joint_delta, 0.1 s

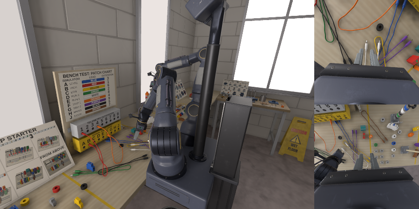R joints -3 2 -6 105 -22 58 4, 428 -304 364, 26 0 -96, -1 -100 0, 21. L joints -66 70 -31 93 -6 35 89, 429 -79 111, 28 20 -94, 58 -82 -1, 20. Torso joints 583. Base. Camera -167 678 679, 47 -82 -32, -86 -51 4

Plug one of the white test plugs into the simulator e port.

L508531505499504465505500 B500500500
